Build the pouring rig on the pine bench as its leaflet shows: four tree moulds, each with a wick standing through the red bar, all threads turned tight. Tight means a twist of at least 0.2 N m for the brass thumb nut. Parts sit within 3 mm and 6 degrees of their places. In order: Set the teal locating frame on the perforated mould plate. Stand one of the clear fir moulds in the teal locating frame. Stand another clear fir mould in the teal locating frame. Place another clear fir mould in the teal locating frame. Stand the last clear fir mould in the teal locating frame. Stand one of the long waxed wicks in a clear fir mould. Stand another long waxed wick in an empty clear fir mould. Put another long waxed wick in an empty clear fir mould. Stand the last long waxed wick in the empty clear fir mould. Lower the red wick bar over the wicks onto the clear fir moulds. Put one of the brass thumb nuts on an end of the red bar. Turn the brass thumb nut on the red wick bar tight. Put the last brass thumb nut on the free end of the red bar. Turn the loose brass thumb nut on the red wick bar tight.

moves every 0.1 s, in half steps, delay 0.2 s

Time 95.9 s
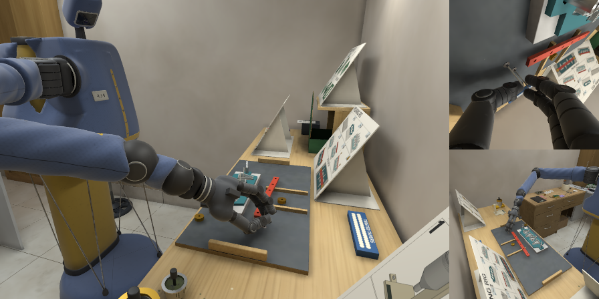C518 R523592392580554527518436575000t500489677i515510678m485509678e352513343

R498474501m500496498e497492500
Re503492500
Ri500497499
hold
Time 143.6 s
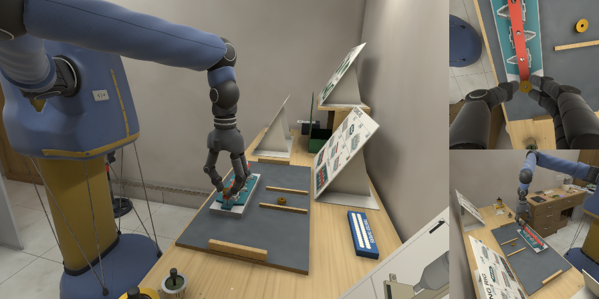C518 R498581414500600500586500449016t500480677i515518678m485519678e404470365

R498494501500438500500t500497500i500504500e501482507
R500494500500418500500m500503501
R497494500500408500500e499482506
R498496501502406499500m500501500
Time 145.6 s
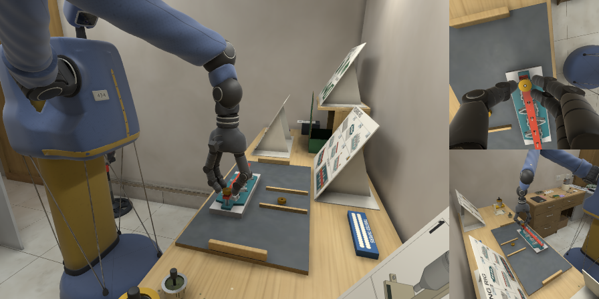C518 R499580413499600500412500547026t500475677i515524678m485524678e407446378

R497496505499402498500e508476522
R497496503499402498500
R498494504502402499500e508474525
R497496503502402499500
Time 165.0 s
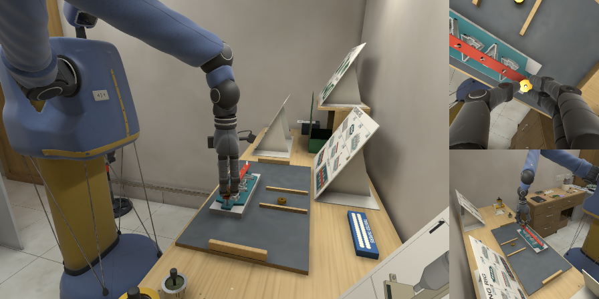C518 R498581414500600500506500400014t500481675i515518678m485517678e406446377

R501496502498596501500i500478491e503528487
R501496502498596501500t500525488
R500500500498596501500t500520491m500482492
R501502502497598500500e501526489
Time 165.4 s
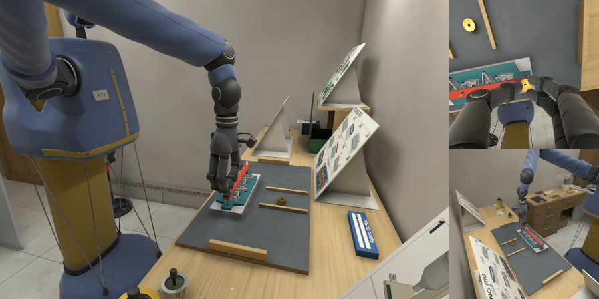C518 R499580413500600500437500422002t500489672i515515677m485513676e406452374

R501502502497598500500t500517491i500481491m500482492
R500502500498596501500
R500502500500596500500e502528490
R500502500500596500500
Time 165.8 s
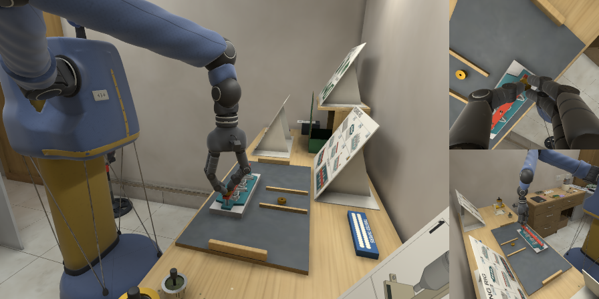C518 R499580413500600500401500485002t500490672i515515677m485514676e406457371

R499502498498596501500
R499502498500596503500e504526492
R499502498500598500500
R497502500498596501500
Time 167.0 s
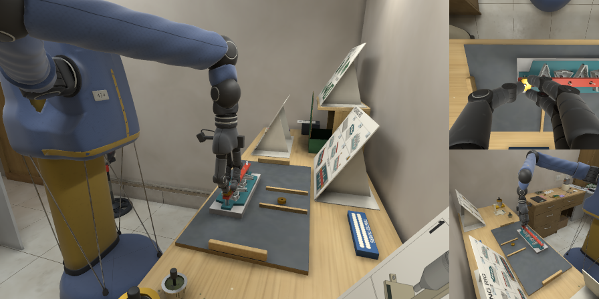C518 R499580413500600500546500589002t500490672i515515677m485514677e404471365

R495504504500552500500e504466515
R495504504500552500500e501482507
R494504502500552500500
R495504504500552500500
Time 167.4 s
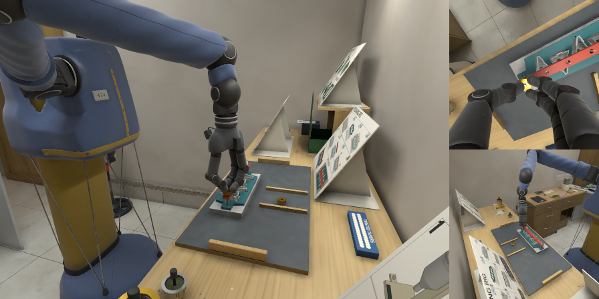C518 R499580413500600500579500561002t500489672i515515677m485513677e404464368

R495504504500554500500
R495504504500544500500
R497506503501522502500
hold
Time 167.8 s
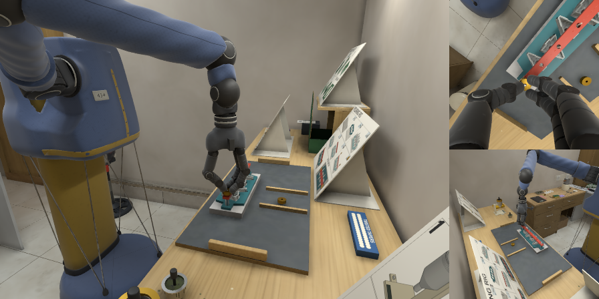C518 R498580413500600500596500527003t500489672i515514677m485514677e404465367

R497506503500502500500
hold
hold
R497506503500522500500e502506499
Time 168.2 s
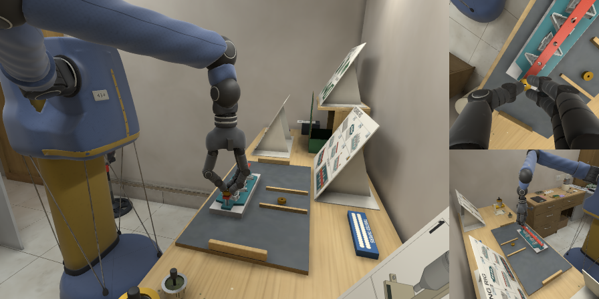C518 R498580413500600500597500522002t500489672i515514677m485514677e404466367

R497506503500542500500e503494503
R497506503500548500500e504486507
R497506503500550500500
R496506501500550500500e499510496
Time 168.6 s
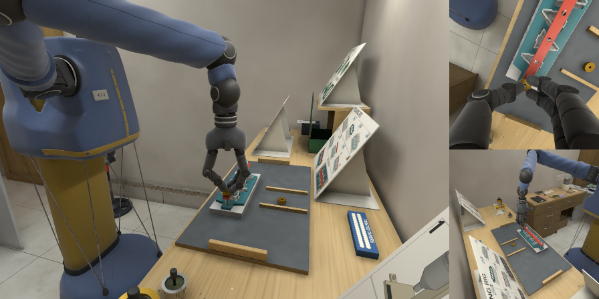C518 R498580413500600500600500504002t500489672i515513677m485515677e404465367

R497506500500550500500
R496506498500550500500
R496506498500548500500
R495506497500530500500
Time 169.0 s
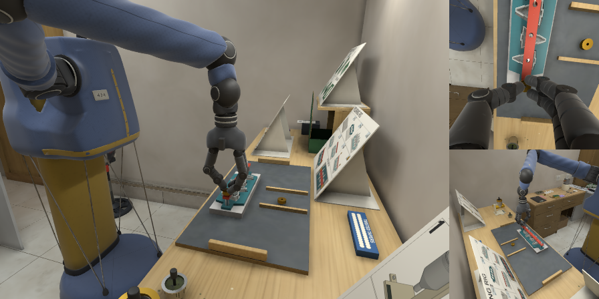C518 R499580414500600500595500468001t500489672i515510676m485516677e404464368

R495506497500512500500
hold
hold
hold
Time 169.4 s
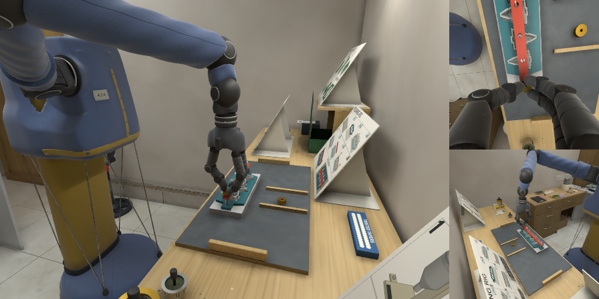C518 R499580414501600501588500452001t500489672i515508675m485517677e404466367

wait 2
R495506497498500501500t500515493i500490494m500480492
R495506497498494501500t500504498i500500498m500491496
R493504495500478500500t500490503i500511502m500502500e498496501
R493502495500460500500t500485505i500515503m500507501
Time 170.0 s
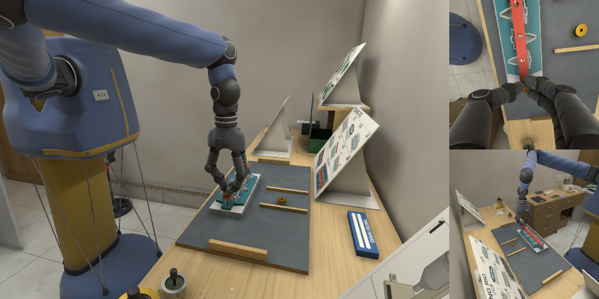C518 R499580414500600500588500453001t500489672i515508675m485517677e404466367

R493502495500434500500t500483505i500517504m500508501
R496500498500414500500t500486504m500507501e502486506
R500496500499406498500t500496501i500504501m500502501
R500494503499404498500t500501500i500499500e505478512
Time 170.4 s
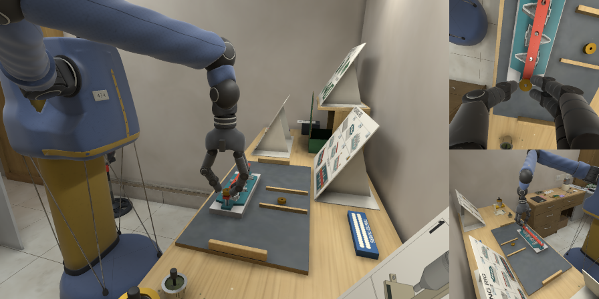C518 R498581413500600501599500489026t500475677i515523678m485523678e404464367

R500498503500404500500t500503499m500499500
R501498502500404500500e506482510
R500498500500420500500
R498500501500442500500t500501500
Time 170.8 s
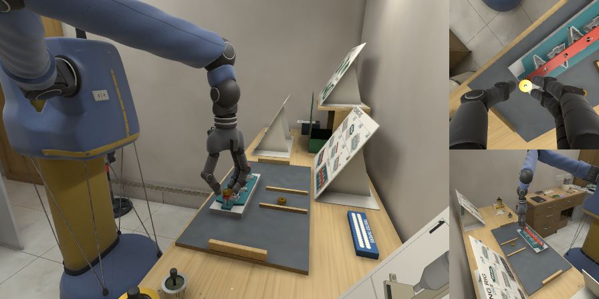C518 R498581413500600501581500558028t500474677i515524678m485524678e404459370

R500500503500466500500
hold
R498496501499498498500
hold
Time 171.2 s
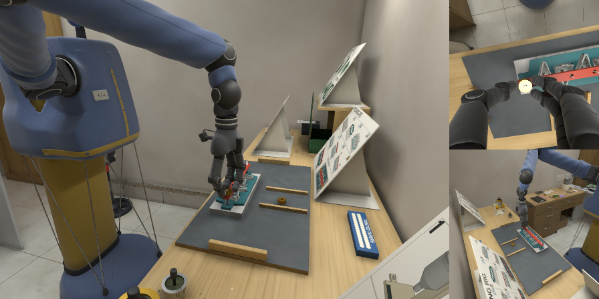C518 R498581413499600500554500584027t500475677i515524678m485524678e405457371

hold
Rt500502500i500498500m500498500
Rt500505500i500494500m500495500
Rm500495500
Rt500505500i500494500m500495500
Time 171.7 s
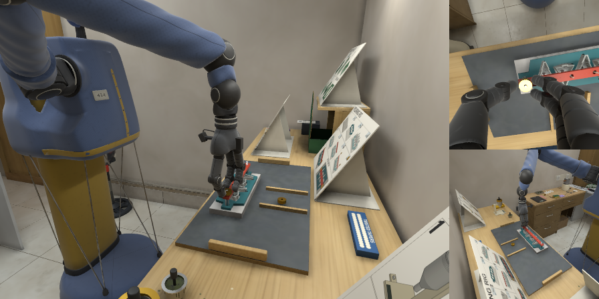C518 R498581412500600500553500584026t500475677i515523678m485523678e405456371

Rt500501500i500499500m500494500
Rt500508497i500493497m500494498
Rt500518492i500485494m500486494
Rt500525488i500480491m500482491
Rt500519492i500484494m500486494
R497498503500502500500t500521491i500481493m500484494
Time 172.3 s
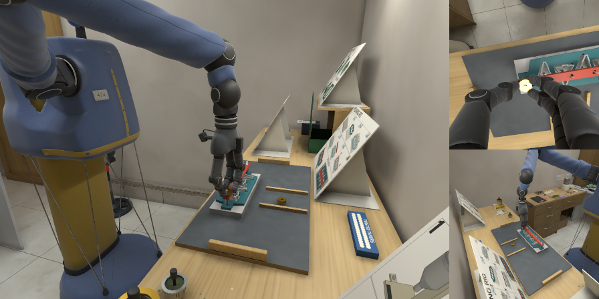C518 R498581413500600500554500584015t500481676i515518678m485517678e405456371

Rt500515494i500485494m500487495
R496504501501504502500i500486494
R496506501501508502500i500485494m500487495
R497506503500508500500t500513494m500486494
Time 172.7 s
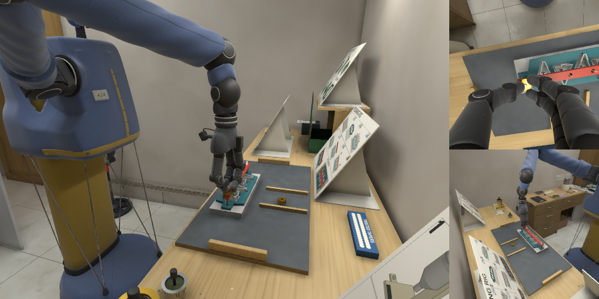C518 R499580413500600500554500584002t500490673i515515677m485514677e405456371

Ri500484493
hold
Rt500515492i500483492m500485493
hold
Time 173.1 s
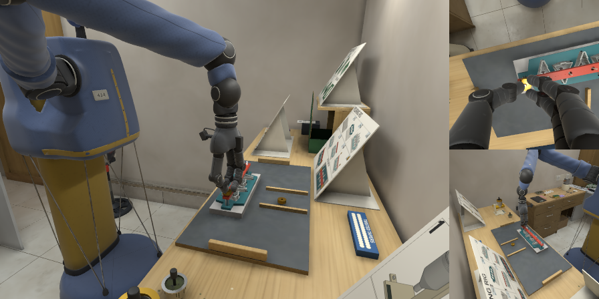C518 R499580413500600500557500582002t500490673i515515677m485514677e405457371

R496506501500516500500t500516492i500482492m500484493e502508499
R496506501500534500500
R497506503500544500500t500517491i500481491m500482492
R498506501500548500500
R498506501500536500500
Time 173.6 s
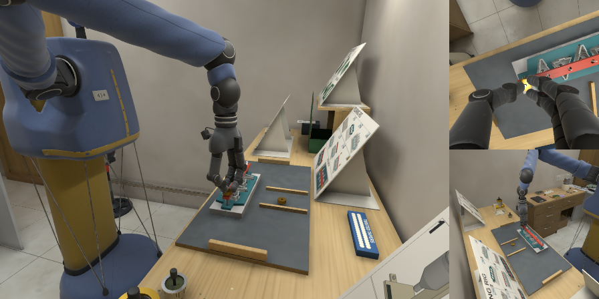C518 R498580413500600500569500572002t500490673i515514677m485515677e405457371

Re500508497
hold
hold
hold
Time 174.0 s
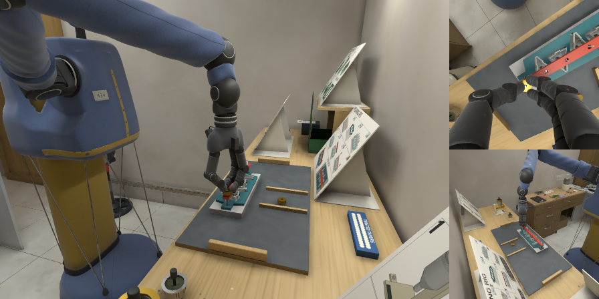C518 R498580413500600500581500558002t500490673i515512677m485516677e405458370

hold
Rt500509496i500491495m500488495
Rt500493501i500504499m500501499
Rt500484504i500513501m500509501
Rt500481505i500515502m500511502
Rt500480506m500510502
Rt500486503i500504500m500504500
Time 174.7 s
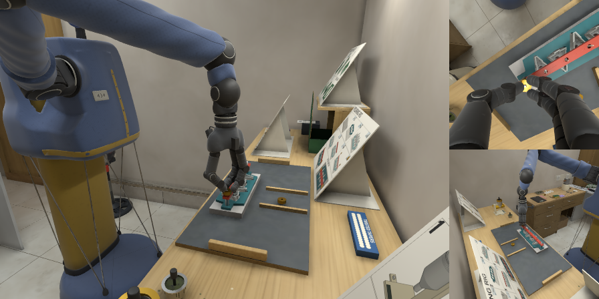C518 R498580413500600500582500558007t500488672i515516676m485518677e405458370

Rt500498500
R498490504t500503499i500499500
R500472503
R507458505500490500500
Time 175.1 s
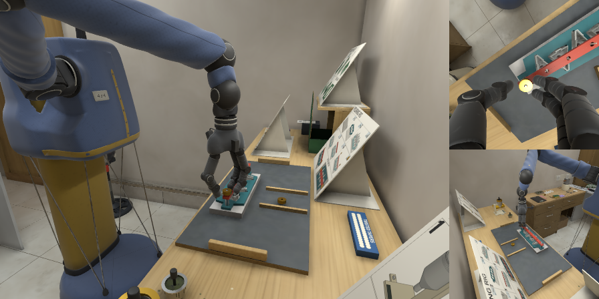C518 R498581413500600500582500557036t500468677i515526678m485526678e404459370

R527464511500464500500
R548478517500442500500t500501500e542478538
R558490519500430500500e551480546
R556496521500428500500e551486546
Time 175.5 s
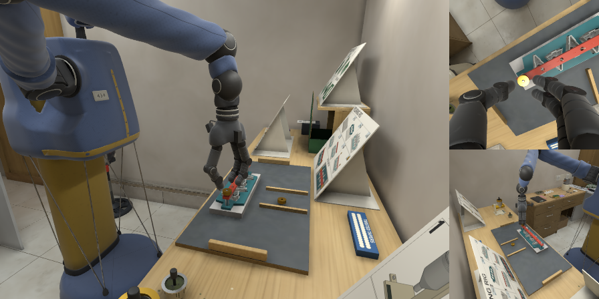C518 R501575413500600500574500567032t500472677i515526678m485526678e405455372

R555500519500428500500e550490544
R555502519500428497500e550500541
R556504521500428497500e547520531
R556510521500428497500e551522536
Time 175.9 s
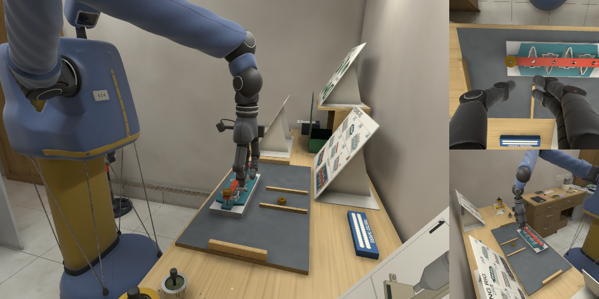C518 R514574417499600500530500596031t500472677i515526678m485526678e417451382

R558512519499428498500e553518542
R556516521499426498500e552530537
R556518521500426497500e551530539
R555522519500428497500e551536539
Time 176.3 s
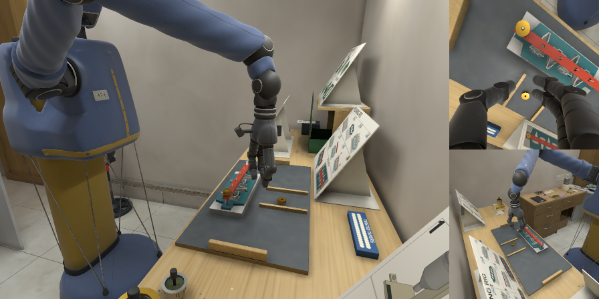C518 R526577421499600500475499597031t500472677i515526678m485526678e427453391

R552528519500432497500e549540537
R545538517499442498500e546540537
R529538512499464498500e531544518
R511534507499484498500e517550499
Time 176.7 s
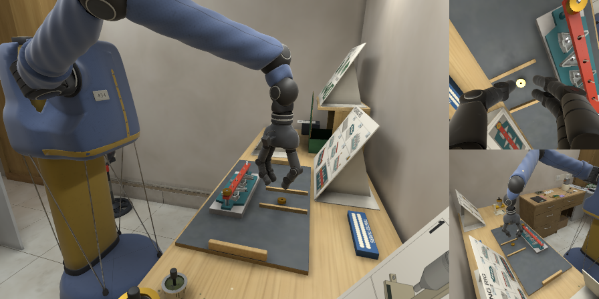C518 R539582424499600501428499569031t500472677i515526678m485526678e438460399

R500518503
hold
hold
hold
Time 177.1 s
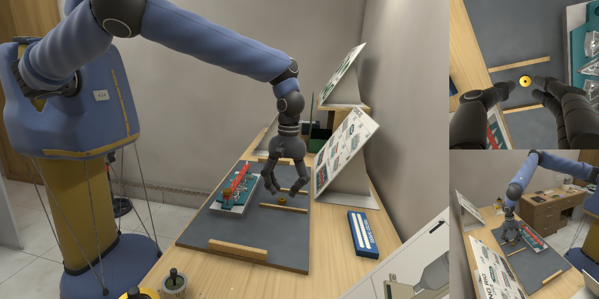C518 R543590426499600500417499556031t500472677i515526678m485526678e442467401

R498498501
hold
hold
hold
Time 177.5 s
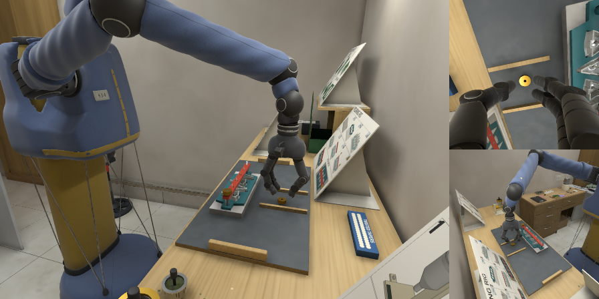C518 R543590426499600500417500556031t500472677i515526678m485526678e442467401

R500512503
R501528502
R500532500
R498526501
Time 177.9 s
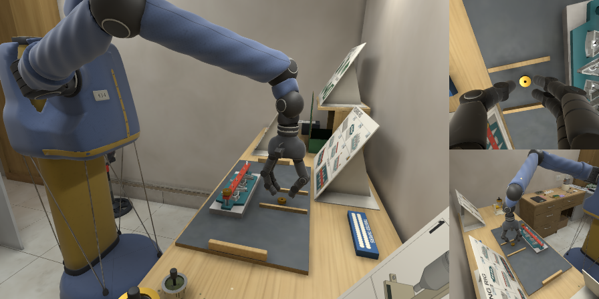C518 R543591426499600500417500556031t500472677i515526678m485526678e442468401

R497514503
hold
hold
hold
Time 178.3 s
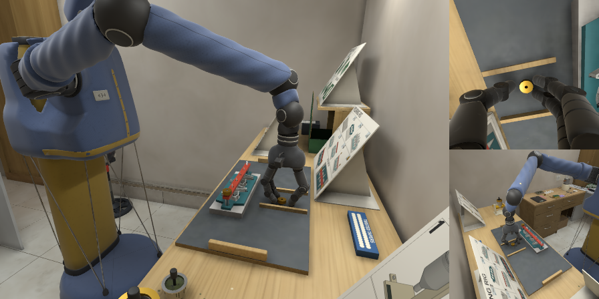C518 R543597425499600500417500556031t500472677i515526678m485526678e443472400

Rt500504500i500496500m500496500
Rt500505500i500495500
Rt500505500i500495500m500496500
Rt500505500i500495500m500496500
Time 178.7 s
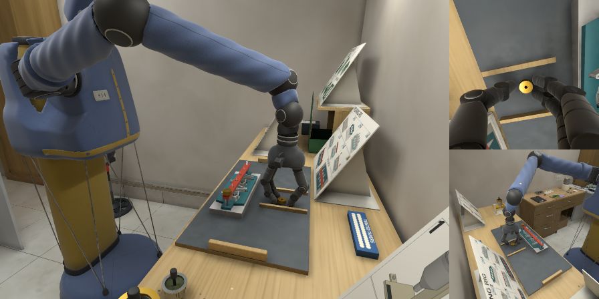C518 R543597425499600500417500556028t500474677i515524678m485525678e443472400

Rt500505500i500495500m500496500
Rt500505500i500495500m500496500
Rt500502499i500498499m500499499
Rt500506497i500496498m500496498
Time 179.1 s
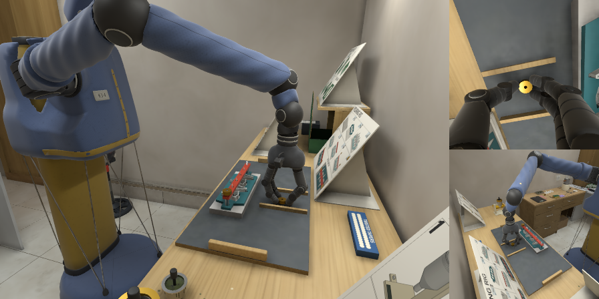C518 R543597425500600500417500556018t500479677i515519679m485521678e443472400

Rt500510496i500493497m500493498
Rt500512496i500491497m500491498
R500492503m500491497
R498472504500498500500
R497450505500494500500
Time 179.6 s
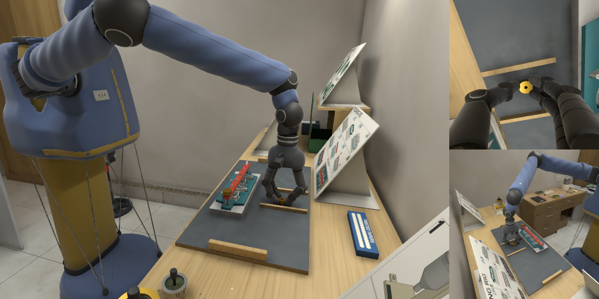C518 R543597425499600500417500556016t500481676i515518678m485520678e443472400

R492440515500476500500m500491497
R486442524500458500500
R484454531500448500500e494458515
R483468533500446500500e496468514
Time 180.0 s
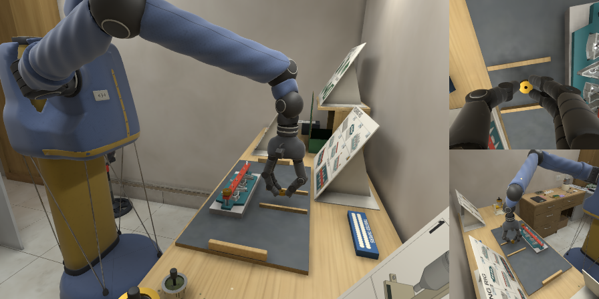C518 R542589427500600500413500549016t500481676i515518678m485520678e441466401

R482476531500444500500e498492501
R483476533500444500500e497494500
R483478530501444502500
R481478534501444502500
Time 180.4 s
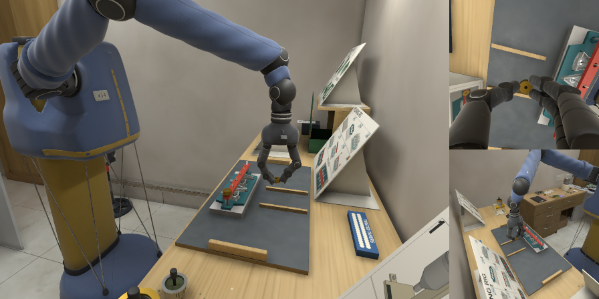C518 R539581433500600499400500510016t500481676i515518678m485520678e439458402

R481480534500444500500
R481480534500444500500e498490504
R483484533500444500500e500504497
R483488530501444502500
